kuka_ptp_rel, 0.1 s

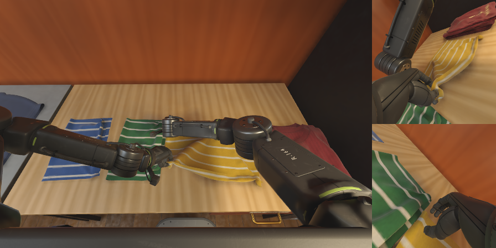R joints 61 -1 -104 59 25 -52 85, 561 85 821, 5 1 -100, 99 15 5, 29, tips 12 19 105, 18 60 105, 4 60 105, -11 61 102, -24 62 92. L joints 80 46 -124 134 18 -51 85, 338 73 918, -11 -9 -99, -82 57 4, 0, tips 15 -44 101, 18 -48 106, 4 -32 102, -11 -39 102, -23 -39 91. Torso joints 819. Base. Head 0 54. Camera 127 1 1479, 58 0 -81, 0 -100 0

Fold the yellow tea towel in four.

R: PTP_REL {A1 -1.22, A2 -0.35, A3 1.38, A4 -1.31, A5 -1.08, A6 0.43, A7 -1.02}
R: GRIP(28.8)
L: PTP_REL {A1 0.11, A2 0.03, A3 0.01, A4 0.09, A5 0.11, A6 -0.03, A7 -0.03}
